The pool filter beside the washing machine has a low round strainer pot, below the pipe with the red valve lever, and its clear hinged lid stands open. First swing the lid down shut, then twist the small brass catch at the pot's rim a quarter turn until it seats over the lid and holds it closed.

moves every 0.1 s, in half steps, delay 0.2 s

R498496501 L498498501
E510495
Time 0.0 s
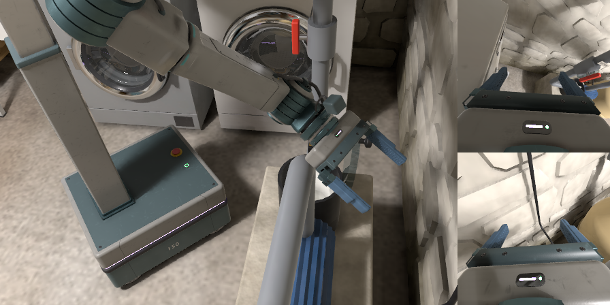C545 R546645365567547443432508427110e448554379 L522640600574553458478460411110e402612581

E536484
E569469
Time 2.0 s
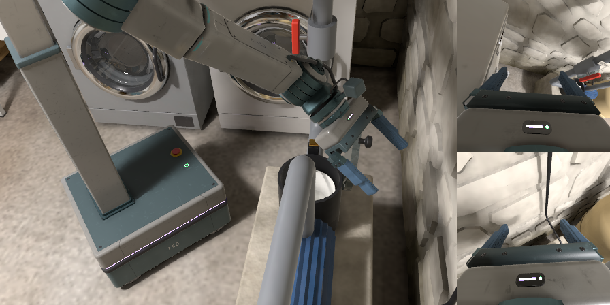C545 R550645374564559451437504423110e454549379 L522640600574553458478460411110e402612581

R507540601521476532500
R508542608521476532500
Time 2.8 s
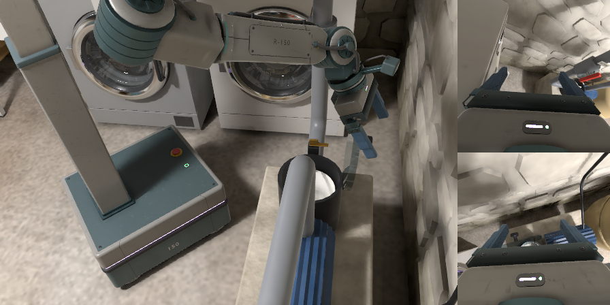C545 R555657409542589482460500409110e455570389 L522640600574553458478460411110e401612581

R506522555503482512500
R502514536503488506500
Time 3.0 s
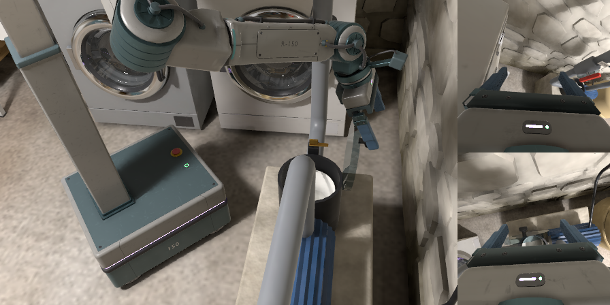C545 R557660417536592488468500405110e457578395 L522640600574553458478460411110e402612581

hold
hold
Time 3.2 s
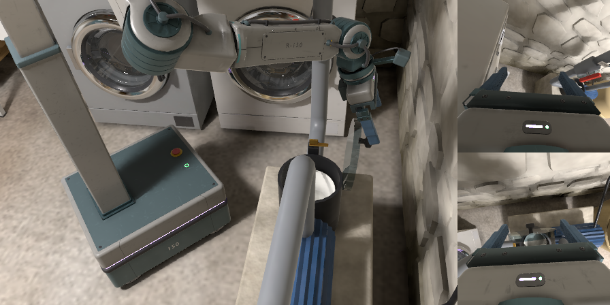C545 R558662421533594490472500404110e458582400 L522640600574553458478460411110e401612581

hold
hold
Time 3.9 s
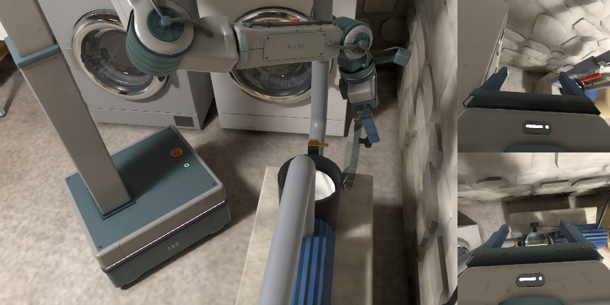C545 R558664425532594493476500403110e459584402 L522640600574553458478460411110e401612581

hold
R498514502499500506460
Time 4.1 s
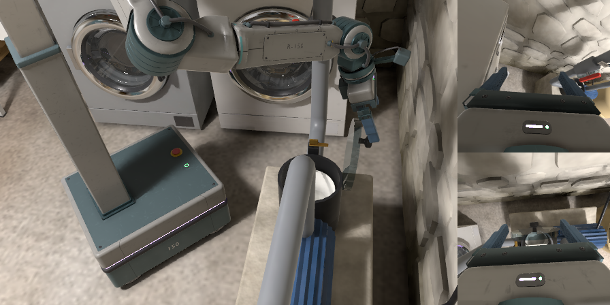C545 R558664425532594493476500403110e458584401 L522640600574553458478460411110e401612581

R496536502501500512460
R496566502504500521460
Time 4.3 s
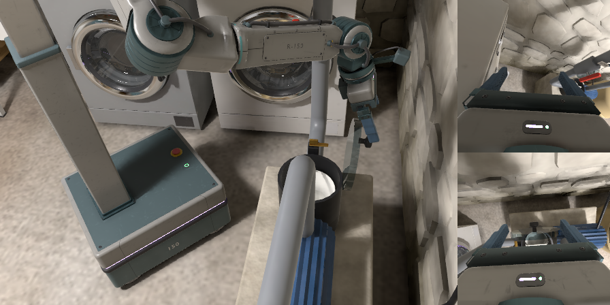C545 R558664424532594493476500403110e458584401 L522640600574553458478460411110e401612581

R496582504506500523460
R496580504504500519465
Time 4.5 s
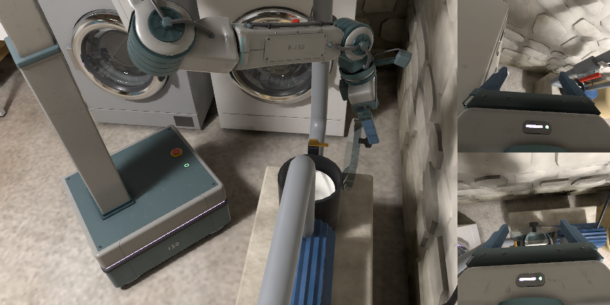C545 R558666424529595493476500403104e459586403 L522640600574553458478460411110e401612581

R495566506
R496546504
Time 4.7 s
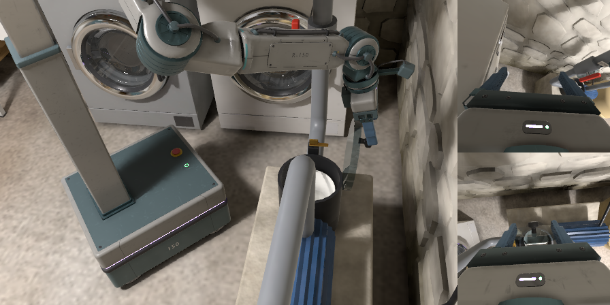C545 R558671424525597494476500403072e461590409 L522640600574553458478460411110e402612581

R498530502
R498516500500502500500
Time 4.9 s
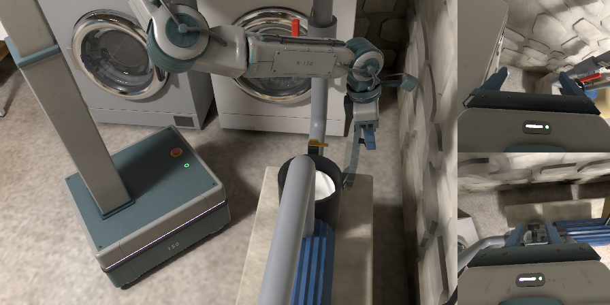C545 R558679425519598495476500403048e463593414 L523640600574553458478460411110e402612581

hold
hold
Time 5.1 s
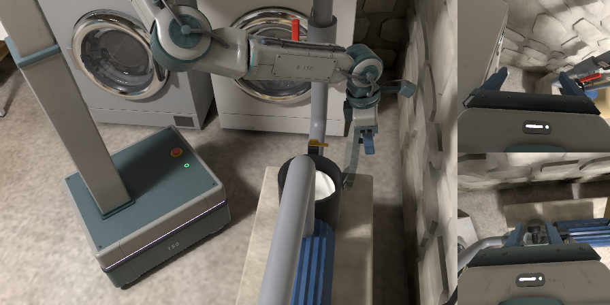C545 R558682425519598495476500403048e464595417 L522640600574553458478460411110e401612581

R498496500500500500476
hold
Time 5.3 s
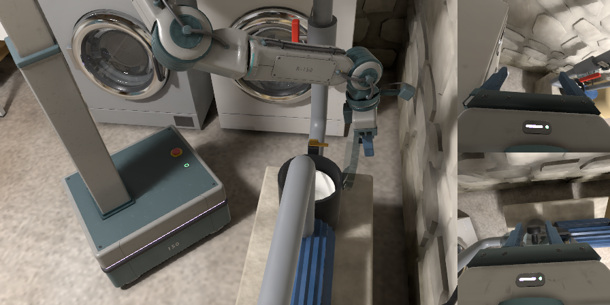C545 R558683425518598495476500403048e464595418 L522640600574553458478460411110e401612581

hold
hold
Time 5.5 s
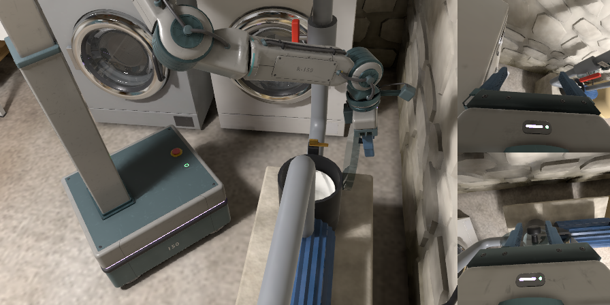C545 R558684425518598495476500403048e464595418 L522640600574553458478460411110e401612581

hold
hold
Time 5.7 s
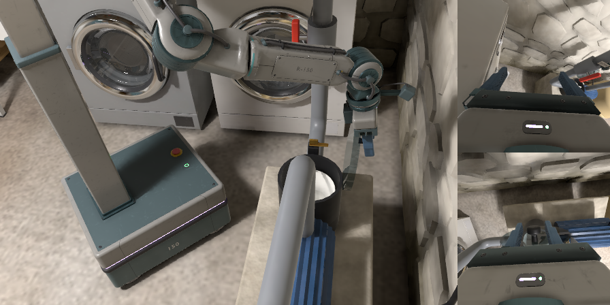C545 R558683425518598495476500403035e464595418 L522640600574553458478460411110e401612581

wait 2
R479492506500500498500
R459488510498500496500
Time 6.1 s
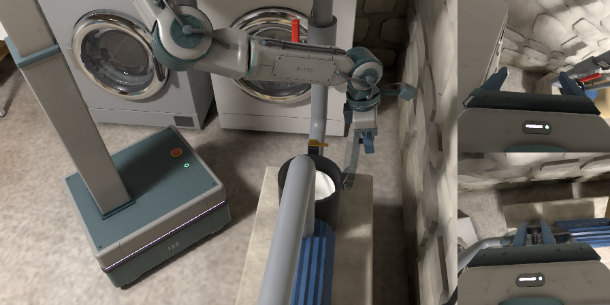C545 R558683425518598495476500403028e464595418 L522640600574553458478460411110e401612581

R430488519499500494500
R407494524499500492500
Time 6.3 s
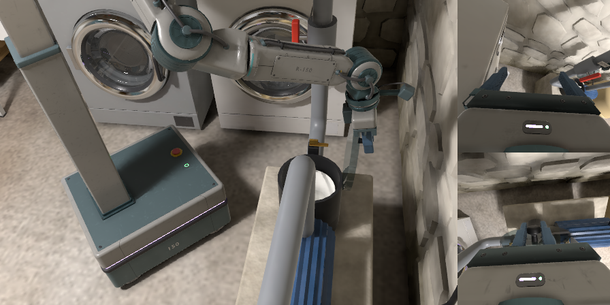C545 R557683425519598495476500403028e464595417 L522640600574553458478460411110e401612581

R388508528499500490500
R376524531497500490500
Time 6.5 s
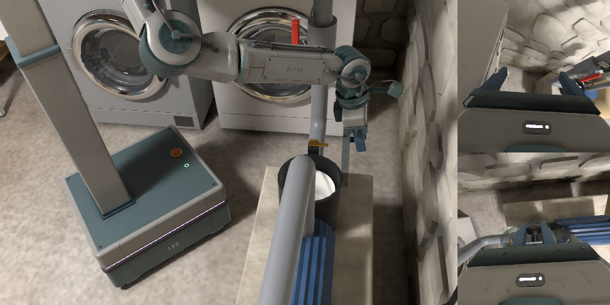C545 R552682426521598494476499403028e459594413 L523640600574553458478460411110e401612581

R376546531497500490500
R382564529497500490500
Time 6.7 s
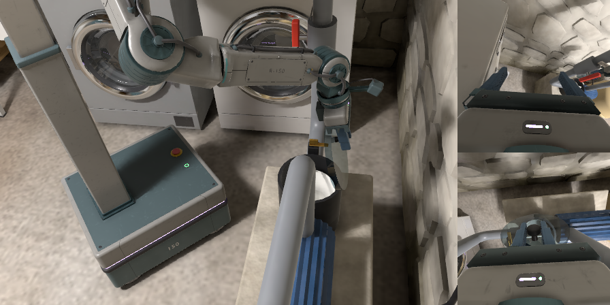C545 R543682429524597494476500403028e452594408 L522640600574553458478460411110e401612581

R399580525497500490500
R415588521497500490500
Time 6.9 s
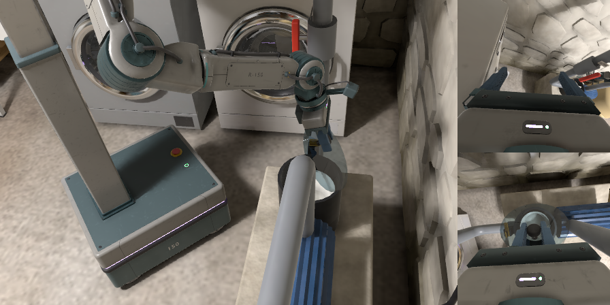C545 R533686431527596493476499403028e444594405 L522640600574553458478460411110e401612581

R434586517499500490500
R452580513499500492500
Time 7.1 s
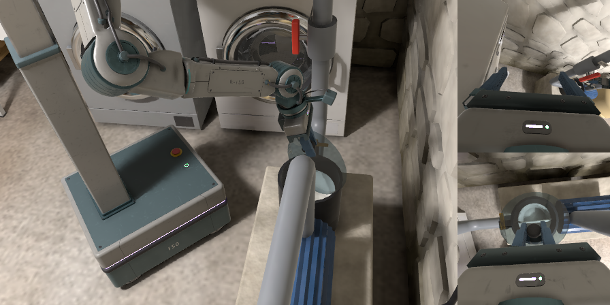C545 R524692433530595492476499403028e436596406 L522640600574553458478460411110e402612581

R469566509499500494500
R479550506
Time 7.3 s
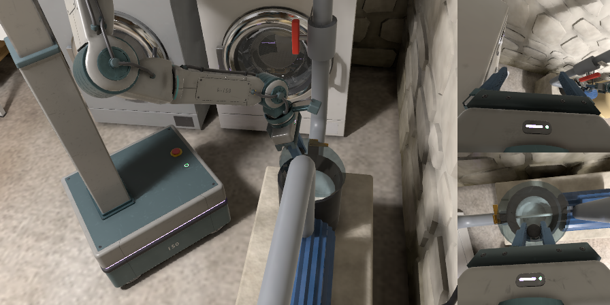C545 R519700434533594491476499403028e430600409 L522640600574553458478460411110e402612581

R488532503500500496500
R492520503
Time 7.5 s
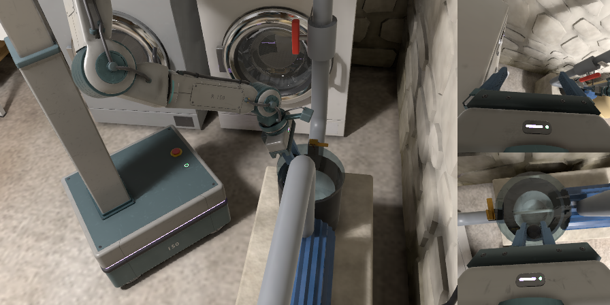C545 R516705435535593491476499403028e427603413 L522640600574553458478460411110e402612581

R496512502
R496508502
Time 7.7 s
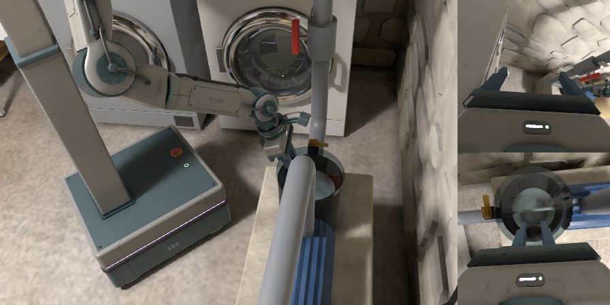C545 R516708435535593491476499403028e426605415 L522640600574553458478460411110e402612581

hold
R498504502
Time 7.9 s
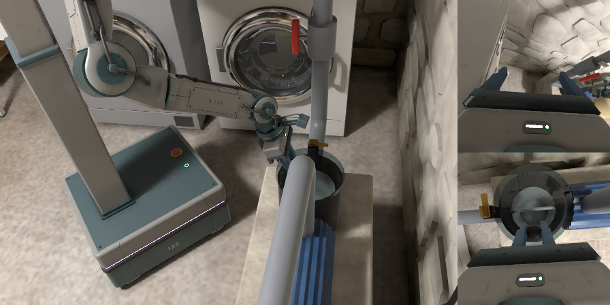C545 R515709435536593491476500403028e426605416 L522640600574553458478460411110e402612581

hold
R498502500
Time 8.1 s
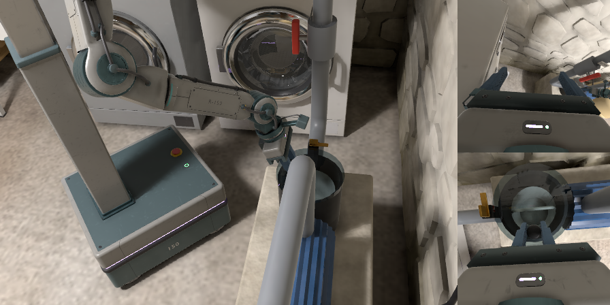C545 R515710435536593491476500403028e426606416 L522640600574553458478460411110e402612581

R498502500
R498502500
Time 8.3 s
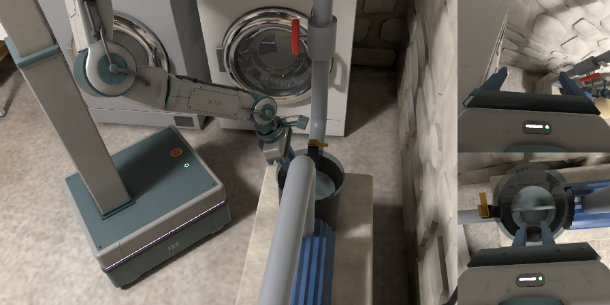C545 R515710435536593491476500403028e426606416 L522640600574553458478460411110e402612581

R498504500
R498504502
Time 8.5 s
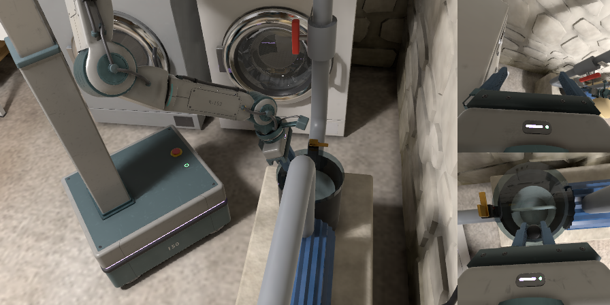C545 R515711435536593491476500403028e426606417 L522640600574553458478460411110e402612581

hold
hold
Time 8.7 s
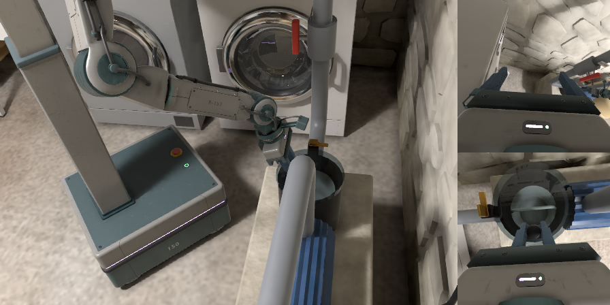C545 R515711435536593491476500403028e426606417 L522640600574553458478460411110e402612581

hold
R498500500500500500518 L500498500
R496496500500500500525
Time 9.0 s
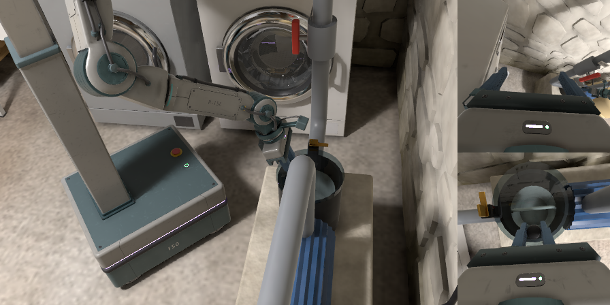C545 R515711435536593491476500403028e426606417 L522640600574553458478460411110e402612581

R496494500
hold
hold
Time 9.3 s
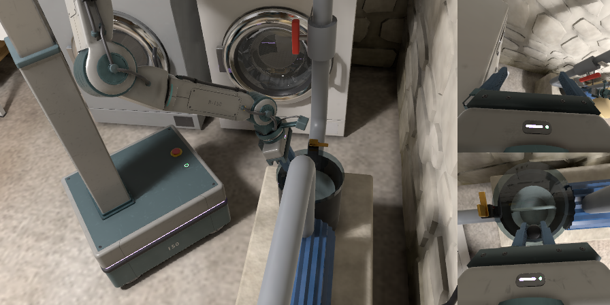C545 R515711435536593491476500403028e426606417 L522640600574553458478460411110e402612581

R498492500
R502478500500500504500
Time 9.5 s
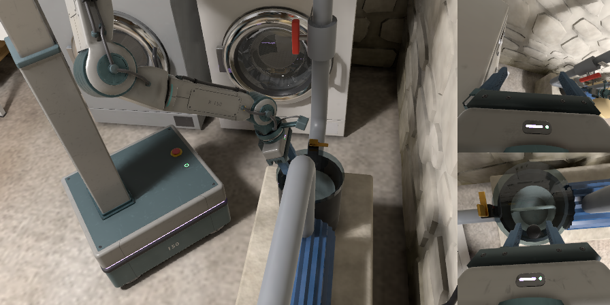C545 R515710435536593491476500403053e426606416 L523640600574553458478460411110e402612581

R506458503503500512500
R517434512506500523500
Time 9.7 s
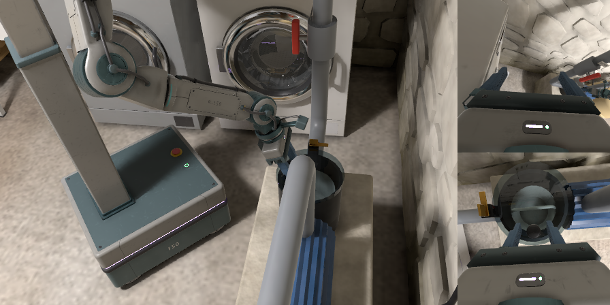C545 R515710435536593491476500403053e426606416 L522640600574553458478460411110e402612581

R529422527509500531500
R545432553508500535500
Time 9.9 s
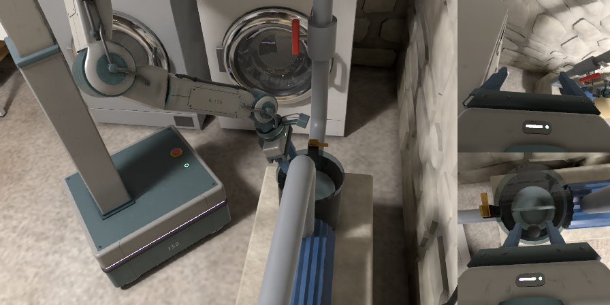C545 R515708436534594491476500403053e426605415 L522640600574553458478460411110e402612581

R552452576510500537480
R554480592510500537500
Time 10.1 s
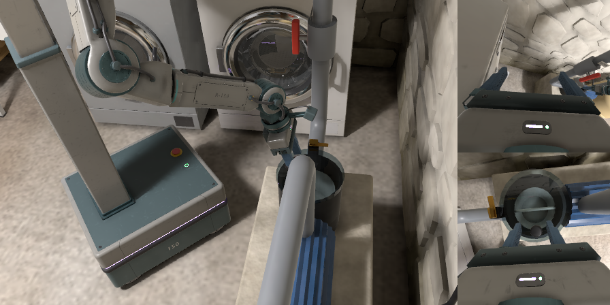C545 R516704436529595492475500403053e430602412 L522640600574553458478460411110e402612581

R552502596508500535500
R543524583505498527500
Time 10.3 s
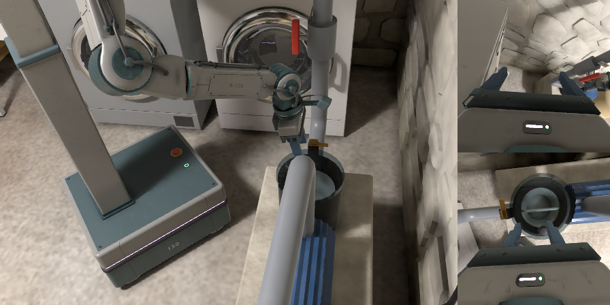C545 R520698440519598495475499403053e437603414 L522640600574553458478461411110e402612581

R532542562
R518552536
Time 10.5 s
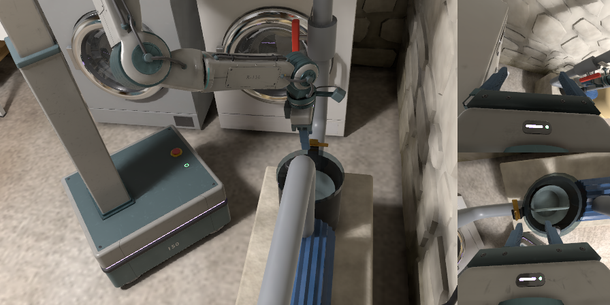C545 R525697448509600498475500403047e444606422 L522640600574553458478460411110e402612581

R506552517
R502542504
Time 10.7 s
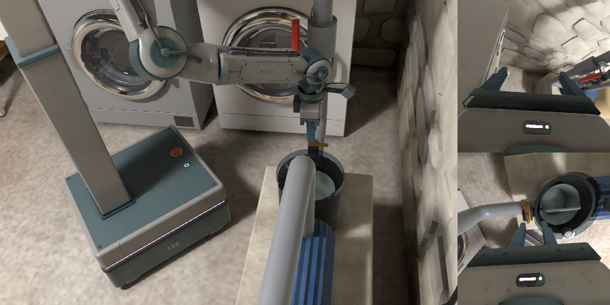C545 R529699455501600499476499403033e450609431 L523640600574553458478460411110e402612581

R498530500
R500516500
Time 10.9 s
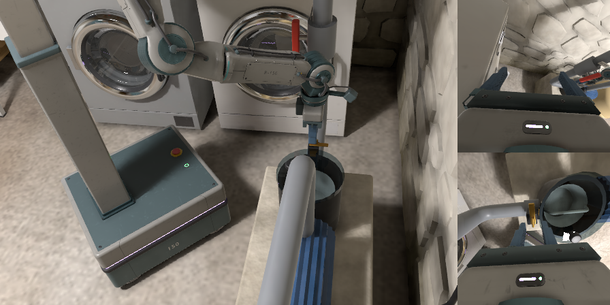C545 R531705458499600499476499403033e452610436 L522640600574553458478460411110e402612581

hold
hold
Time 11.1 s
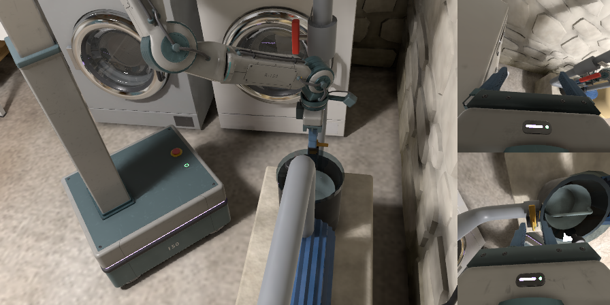C545 R531708458499600499476499403033e453611438 L522640600574553458478460411110e402612581

R498498500500500498467
hold
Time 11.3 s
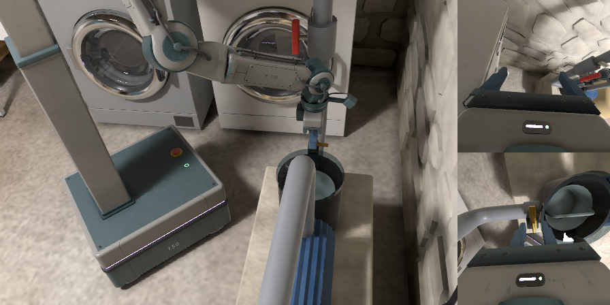C545 R531710458499600499476499403033e453611439 L522640600574553458478460411110e402612581

hold
hold
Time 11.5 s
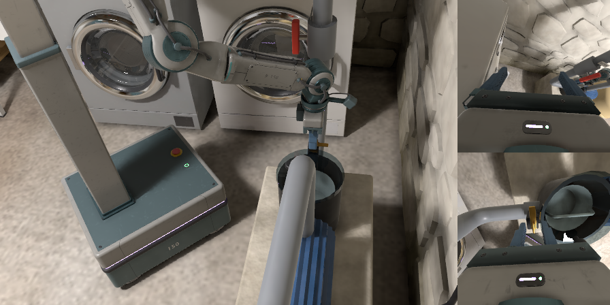C545 R531710458500600499476499403033e453611439 L522640600574553458478460411110e402612581

hold
R498496500500500500500
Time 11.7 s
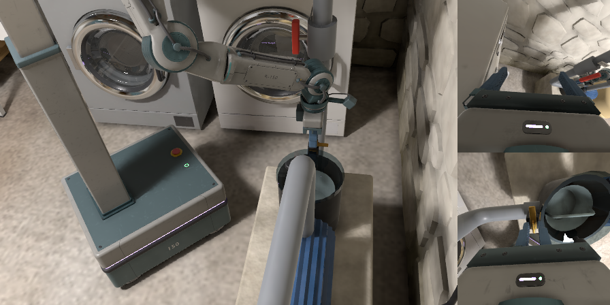C545 R531710458500600499476499403007e453611439 L522640600574553458478460411110e402612581

hold
hold
R498496500500532500500
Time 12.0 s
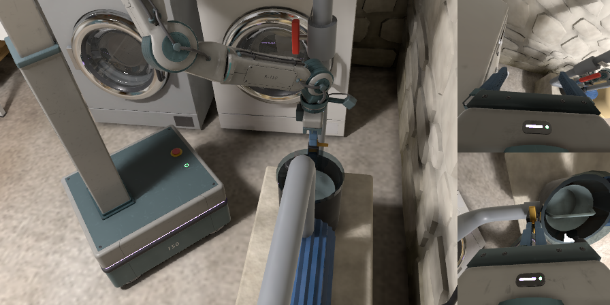C545 R531710458500600500476500403006e453611439 L522640600574553458478460411110e402612581

R498496500500564500500
R498496500500600500500
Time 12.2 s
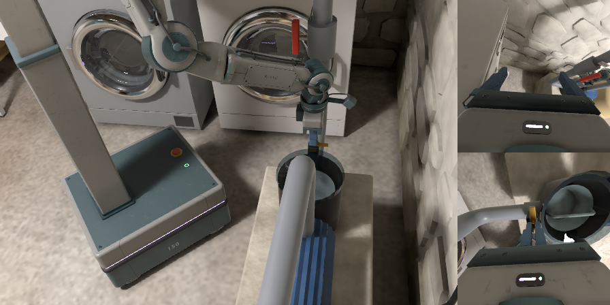C545 R531710458500600500476500403006e453611439 L522640600574553458478460411110e402612581

R498496500500622500500
R498496500500634500500
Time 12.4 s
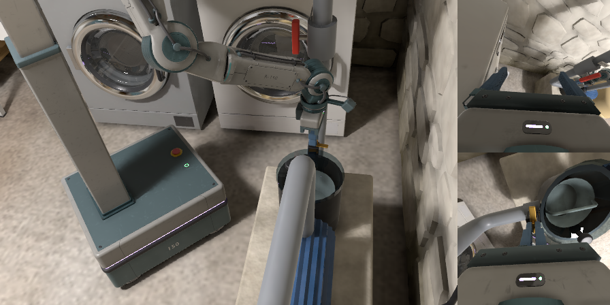C545 R531710458500600500457500410006e453611439 L522640600574553458478460411110e402612581

R498496500500638500500
R498496500500632500500
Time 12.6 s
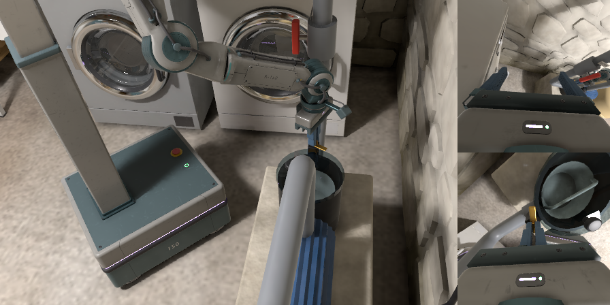C545 R531710458500600500435500424006e453611439 L522640600574553458478460411110e402612581

R498496500500620500500
R496496500500596500500
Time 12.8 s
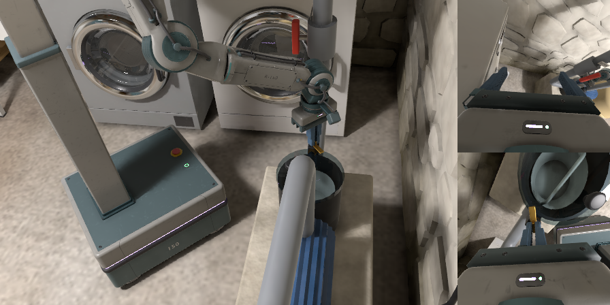C545 R531710458500600500407500463006e453611439 L522640600574553458478460411110e402612581

R496496500500572500500
R496496500500550500500
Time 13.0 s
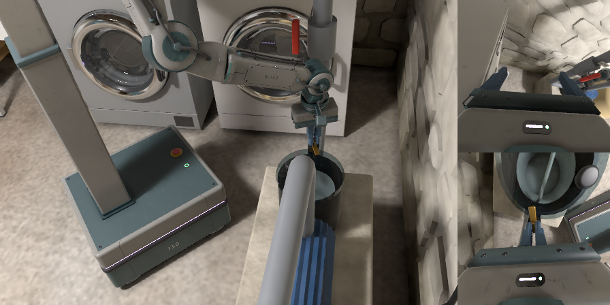C545 R531710458500600500400500496006e453611439 L522640600574553458478460411110e402612581

R496496500500534500500
R496496500500520500500
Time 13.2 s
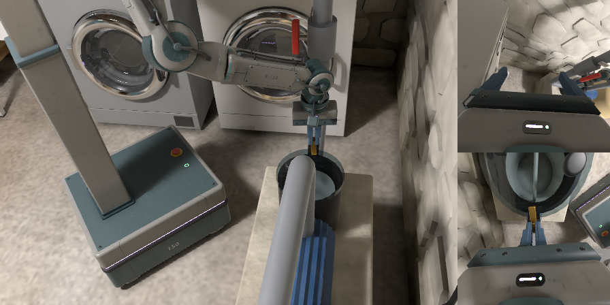C545 R531710458500600500401500516006e453611439 L522640600574553458478460411110e402612581

hold
hold
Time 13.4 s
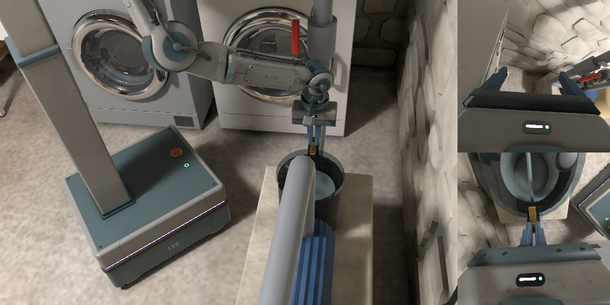C545 R531710458500600500403500524006e453611439 L522640600574553458478460411110e402612581

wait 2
R496496500500502500516
R498496500500500500522
hold
